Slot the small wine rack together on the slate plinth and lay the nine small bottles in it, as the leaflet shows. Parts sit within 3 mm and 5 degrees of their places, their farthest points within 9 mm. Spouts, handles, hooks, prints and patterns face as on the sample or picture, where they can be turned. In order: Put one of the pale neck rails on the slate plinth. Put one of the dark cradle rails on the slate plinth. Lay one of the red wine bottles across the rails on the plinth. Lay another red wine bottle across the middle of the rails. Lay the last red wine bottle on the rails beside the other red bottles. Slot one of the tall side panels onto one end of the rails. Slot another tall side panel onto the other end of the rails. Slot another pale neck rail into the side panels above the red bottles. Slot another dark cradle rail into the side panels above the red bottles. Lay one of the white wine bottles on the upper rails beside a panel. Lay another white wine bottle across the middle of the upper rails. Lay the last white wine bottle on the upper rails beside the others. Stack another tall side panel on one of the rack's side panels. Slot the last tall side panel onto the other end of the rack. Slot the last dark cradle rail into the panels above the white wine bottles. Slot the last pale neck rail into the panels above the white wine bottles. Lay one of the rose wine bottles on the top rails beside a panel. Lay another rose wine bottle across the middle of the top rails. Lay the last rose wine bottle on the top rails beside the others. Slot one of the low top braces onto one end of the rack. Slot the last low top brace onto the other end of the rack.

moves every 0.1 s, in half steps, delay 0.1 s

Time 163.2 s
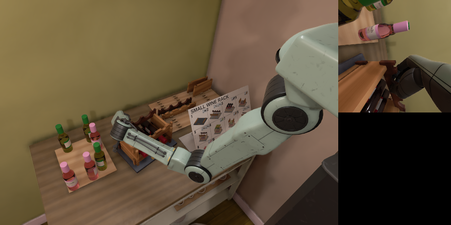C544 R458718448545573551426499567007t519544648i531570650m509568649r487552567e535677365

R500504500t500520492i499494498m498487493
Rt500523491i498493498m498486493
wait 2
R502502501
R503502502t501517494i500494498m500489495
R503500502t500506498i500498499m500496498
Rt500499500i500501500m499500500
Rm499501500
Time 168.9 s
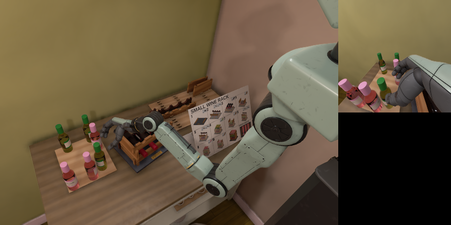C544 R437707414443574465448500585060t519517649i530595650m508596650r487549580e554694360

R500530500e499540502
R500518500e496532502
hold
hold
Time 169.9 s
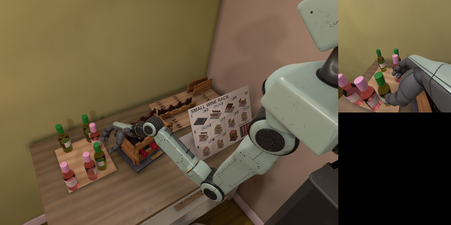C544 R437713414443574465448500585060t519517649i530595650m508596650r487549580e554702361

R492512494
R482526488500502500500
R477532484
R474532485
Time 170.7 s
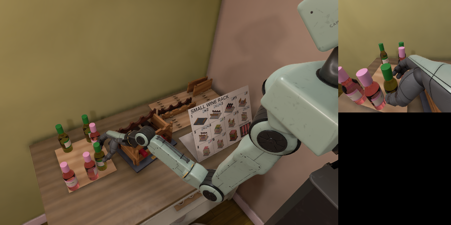C544 R429725408443574465449500586060t519517649i530595650m508596650r487549580e552702360

R492510494
R498504499
hold
Rt500503500i500498500m500498500
Rt500507500i500495500m500495500
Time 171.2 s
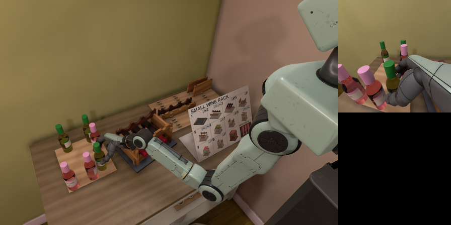C544 R427727407442574465449500586059t519517649i530595650m508596650r487549580e551702359

Rt500510500i500492500m500491500
Rt500511500i500490500m500490500
Rt500511500i500489500m500489500
Rt500504499i500499500m500498499
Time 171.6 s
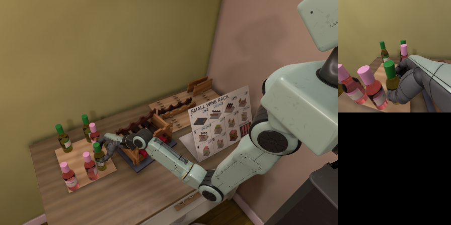C544 R427727407442574465449500586042t519526649i530586650m508587650r487549580e551702359

Rt501517496i499494498m500493497r500500497
Rt503530491i499489497m500488495r500500496
R500498500t503532490i499486496m499485495
R500488500t503533489i498483496m499482494r500500497
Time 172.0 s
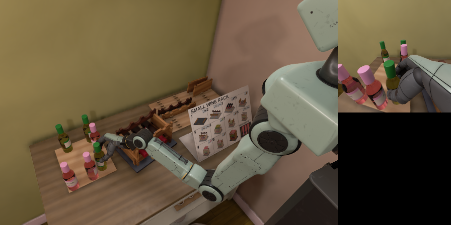C544 R427727407443574465449500586039t520528648i531585650m508587650r487549576e552702359

R500476500r500500497
R500466500r500500497
R502462501r500500497
R502466501r500501497
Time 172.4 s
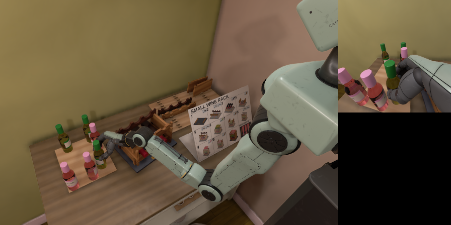C544 R427722407442574466449500586038t519528648i530585650m507586650r487549573e551702360

R502476501
R500486500i499483496r500501497
hold
hold
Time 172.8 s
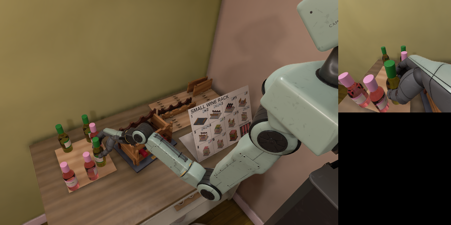C544 R427718407443574465449500586038t519528648i531585650m507586650r487550570e550701360

Rr500502498
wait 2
R504484501503498499500
R509472501508494498500
R516460501515486496500
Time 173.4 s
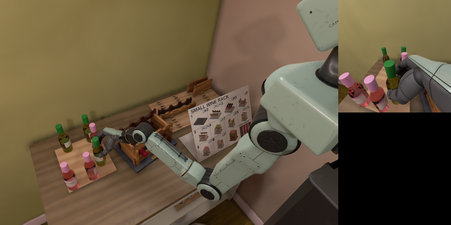C544 R428716407443575466448499585038t519528648i531585650m508586650r487552567e550701360

R524452500521480495500
R530446501526478494500
R537444503527478492500
R539444503526476494500
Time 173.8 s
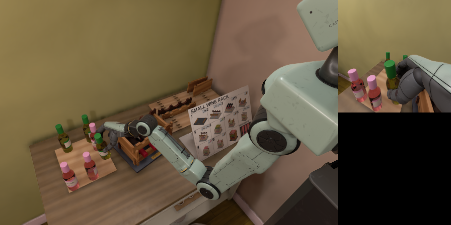C544 R434706408452583472436488575038t519528648i531585650m508586650r487552567e549701361

R542446502526476494500
R543450505527476492500
R544452506527476492500
R545458509526476494500
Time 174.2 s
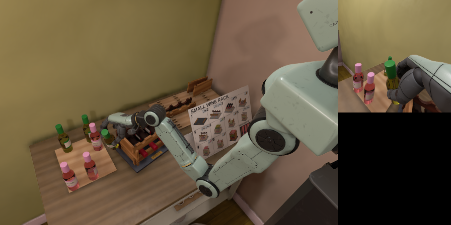C544 R443695409460590482422477559038t519528648i531585650m508586650r487552567e549701363

R544464510528476495500
R543474515529476493500
R540482520527476492500
R535490526526476494500
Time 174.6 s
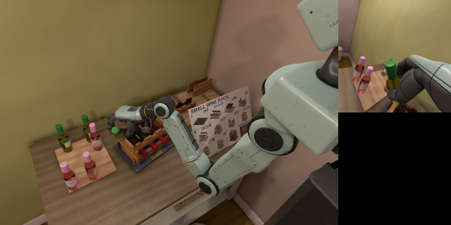C544 R453689413467594496412471537038t520528648i531585650m508586650r487552567e550701365

R535496531526476494500
R534498532528476495500
R534498532528478495500
R535500534528478495500
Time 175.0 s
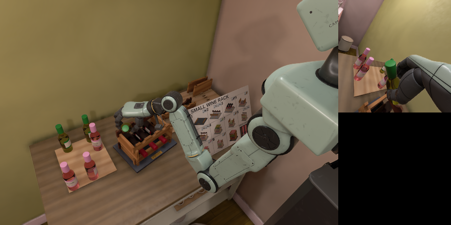C544 R461688420470595510406469514038t520528648i531585650m508586650r487552567e551700368

R535500534528476495500
R535502534529478496500
R536504536529478496500
R536506536528478495500
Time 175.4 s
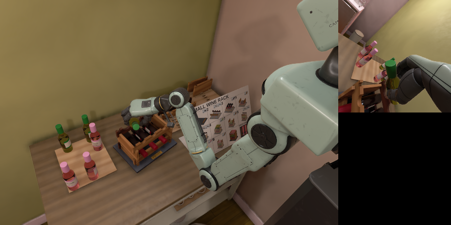C544 R469689429470592526405472490038t520528648i531585650m508586650r487552567e553700370

R534508535529478496500
R535510534529478496500
R535510534529478496500
R534508535529478496500
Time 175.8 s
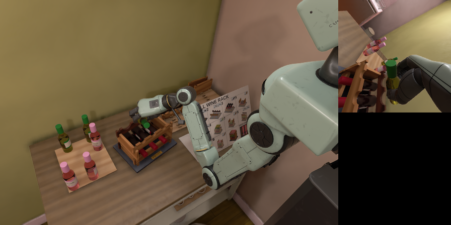C544 R476691438467586540407479468038t520528648i531585650m508586650r487552567e556700371

R534510535529478496500
R535512534529478496500
R534514532529478496500
R532514531529478496500
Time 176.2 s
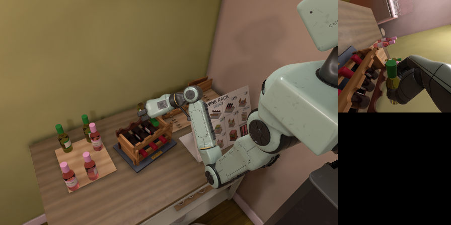C544 R484694446461576552414491449038t521528648i531585650m508586650r487552567e559701372

R530516527529478496500
R526518522527480496500
R521522519524482497500
R514528512518486498500
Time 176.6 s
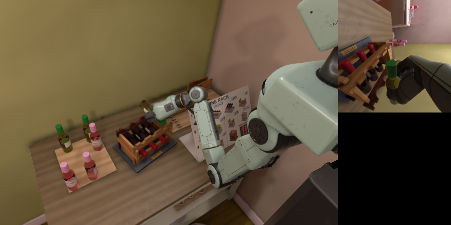C544 R489698452454565560424506435038t521528648i531585650m508586650r487552567e561701372

R508534506510492500500
R504532501
R501524498
R501512498
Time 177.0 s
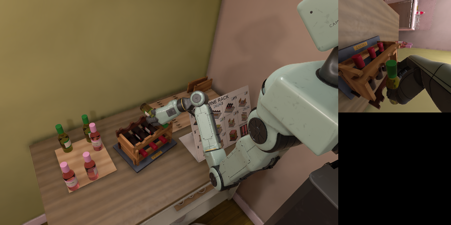C544 R490705454451562561428510432038t521528648i531585650m508586650r487552567e563702370

R501504498
Rt501533490i497483496m500483494
hold
hold
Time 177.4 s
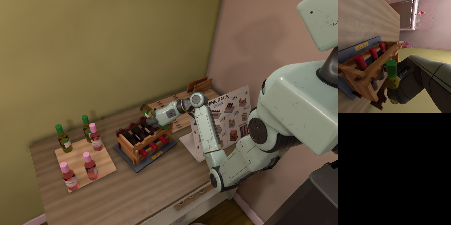C544 R491707454451562561428510432038t521528648i531585650m508586650r487552567e563702369

R502506501
R502514501
R500516500
R500512500
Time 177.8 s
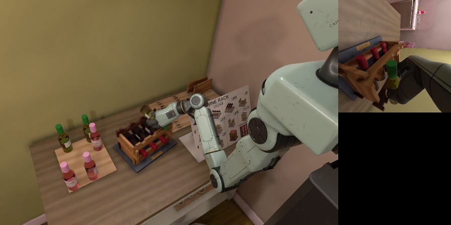C544 R491709454451562561428510432038t521528648i530585650m508586650r487552567e563702368

R501510498
R501506498502498501500
R501504498
R503504499t500533490
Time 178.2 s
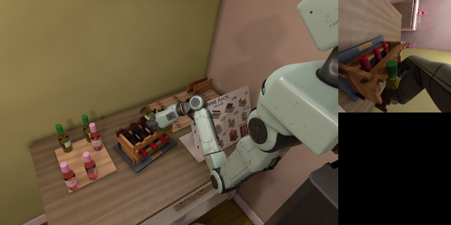C544 R490712454450561561428510431038t521528648i530585650m508586650r487552567e564702367

hold
hold
R500500500
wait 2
R500502500500500500500t500517496i499491498m500491497
R500500500t501500500i500499500m500499500
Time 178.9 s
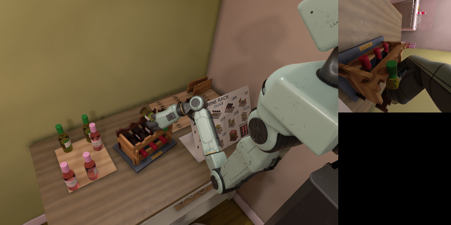C544 R491712454450561561428510431038t519528648i530585650m508586650r487552567e564702367

Rt500499500i500501500m500501500
hold
Rt500500499i500501500m500501500
Ri500501500m500501500
Rt500496500i500505500m500505500r500500501
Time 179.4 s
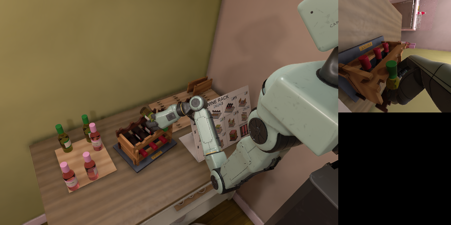C544 R491712454450561561428510431043t519525648i530587650m508588650r487552567e564702367

Rt500492501i500508500m500507500r500498505
Rt500494501i500506500r500496508
Rt500497500i500502500m500501499r500497508
R501498498i500499500m500498500r500499507
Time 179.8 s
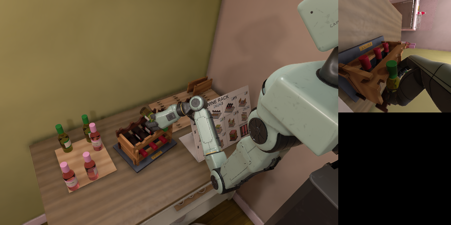C544 R491712454450561561428510431056t519519649i530594650m508595650r487549573e564702367

R508490488t500501500m500498500
R517480478t500503500i500498500r500500503
R521472473498502499500t500505500i500495500m500496500
R519468472497506501500t500505500i500495500m500494500r500500501
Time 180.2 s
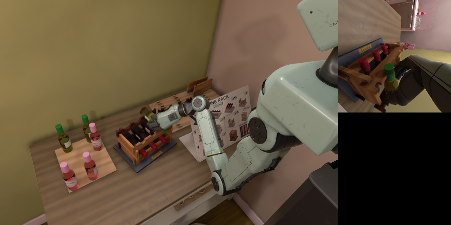C544 R493709451450562561428510431053t519521649i530592650m508593650r487548579e565703365

R505470479493514503500t500504500i500495500
R489474488488522504500t500504500i500496500m500495500
R477472491485528504500i500498500m500498500
R472470495484530506500t501510498i500495499m500495498r500500498
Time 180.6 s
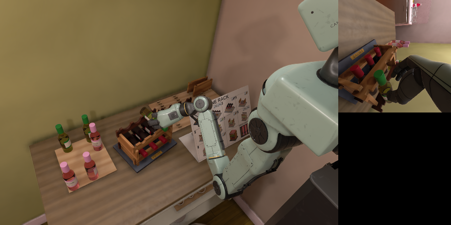C544 R493703447458565563419504441041t519526649i530586650m508586650r487548580e566703362

R469472496483530508500t500501500i500499500m500499500r500500501
R465474498484530509500r500500501
R464476500484530509500r500500501
R461482500484530509500m500501500
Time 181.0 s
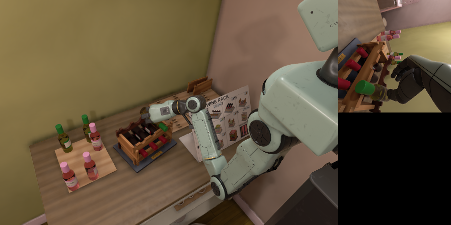C544 R487697446469571563408493462037t520528649i530584650m508584650r487548580e564703362

R458486501484530509500
R457486502484530509500
R457488502485530512500
R457492502485530512500
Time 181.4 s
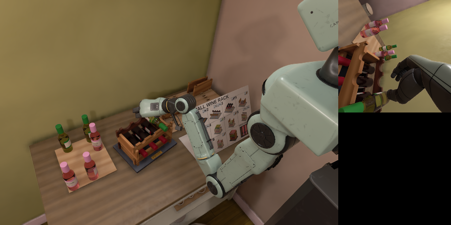C544 R478694447479578560402484487038t519528649i530584650m508585650r487548580e560702364

R456494504485528512500
R454492503485528512500
R454494503485530512500
R453494505485530512500
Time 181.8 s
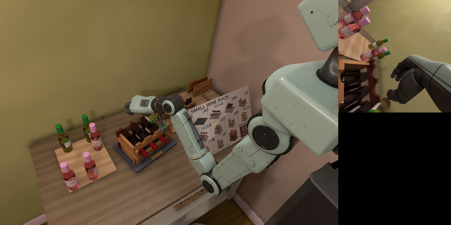C544 R468693447486583554404476512038t519528649i530584650m508585650r487548580e554701366

R456494504487530513500
R456494504487530513500
R454496503488530511500
R454496503488530511500
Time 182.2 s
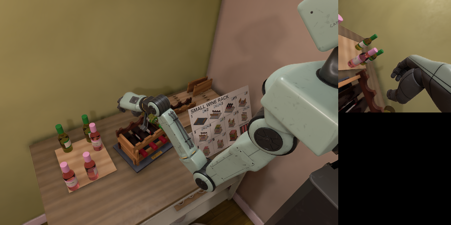C544 R458692448490588547412470537038t519528649i530584650m508585650r487548580e547699369

R454498503487528513500
R456498504487528513500
R456496504487530513500
R456498504488532514500
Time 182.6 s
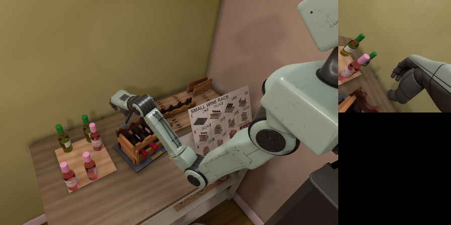C544 R448691449492592539426468560038t519528649i530584650m508585650r487548580e538696371

R454498503489530512500
R456498501489530512500
R457498502489530512500
R457498502488530514500
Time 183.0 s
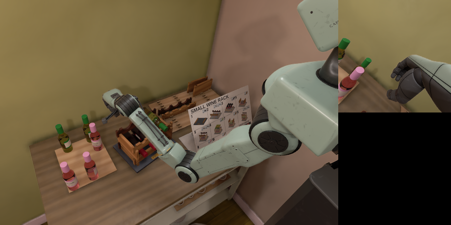C544 R438691449492594533446468578038t519528649i530584650m508585650r487548580e528692373

R457498502488530514500
R459498503489530512500
R458500501489530512500
R457500502489532512500
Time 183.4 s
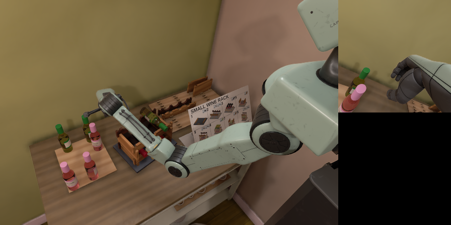C544 R428691449489596526470472591038t519528649i530584650m508585650r487548580e517685375

R460500502489532512500
R460500502489530512500
R460500502489530512500
R461500500491532513500
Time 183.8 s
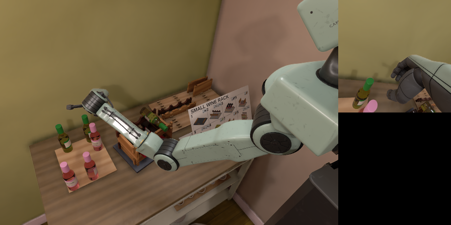C544 R419691450486597521495478598038t519528649i530584650m508585650r487548580e507677376

R461502500491532513500
R464502500491530513500
R466504501491530513500
R468506500491530513500
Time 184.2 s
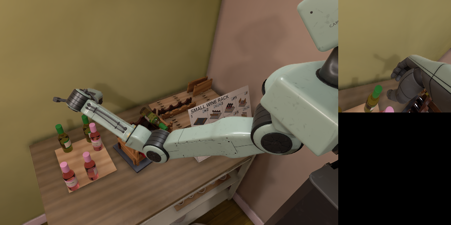C544 R410692450481597518521486597038t519528649i530584650m508585650r487548580e497666378

R471508500491530513500
R476510500491530513500
R481510499492526512500
R487510498493520510500
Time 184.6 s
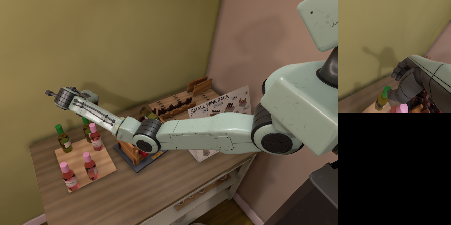C544 R404694450476596517544496590038t519528649i530584650m508585650r487548580e488654380

R493514500495512507500
R499518502
R500512500500502500500
hold
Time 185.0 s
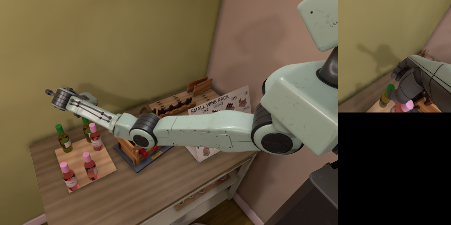C544 R402698450473595516551500586038t519528649i530584650m508585650r487548580e485649381

hold
hold
R502514501
R501528503
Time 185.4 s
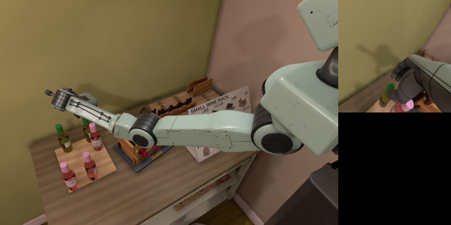C544 R402698449473595516552500586038t519528649i530584650m508585650r487548580e485648381

R501536503
R500534500
R500532500
R500524500
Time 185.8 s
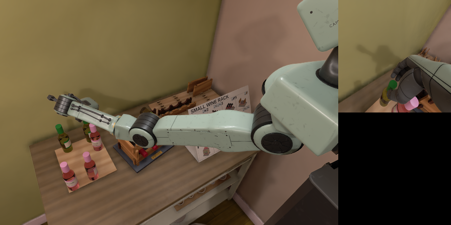C544 R402706450474595516552500586038t519528649i530584650m508585650r487548580e485648381

R502512501
hold
hold
Rt500504500i500497500m500497500
Rt500507500i500493500m500493500
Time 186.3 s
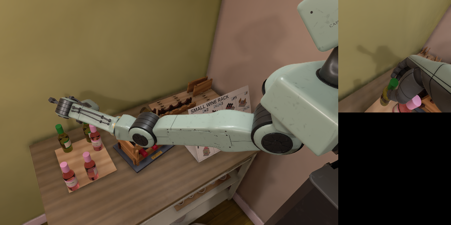C544 R402708450473595516552500586038t519528649i530584650m508585650r487548580e485648381

Rt500510500i500490500m500490500
Rt500511500i500489500m500489500
Rt500502499i500500499m500500499
Rt501514495i499496498m499497497r500500497
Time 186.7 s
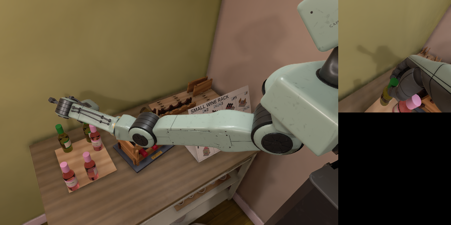C544 R402708450473595516552500586022t519535650i531575651m508576651r487548580e485648381

Rt503526490i498491496m499492495r500500496
Rt503529489i498487495m499488494
R501492498t503529489i498483494m499485494r500500496
R501482498
